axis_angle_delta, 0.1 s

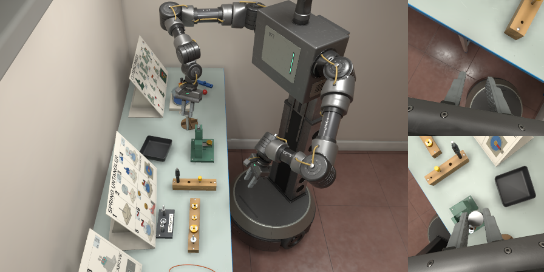R 493 -154 265, 25 19 -95, 62 -78 0, 25. L 389 204 94, 34 -9 -94, -27 -96 0, 36. Base. Camera 1102 979 1404, -37 -60 -71, -85 52 1

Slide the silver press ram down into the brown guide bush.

right position: -4.9 -1.5 1.6; rotation: 0.04 -0.03 1.00 13.8; gripper: 0.1
left position: 0.0 0.0 0.0
base: 0.0 0.0 0.0
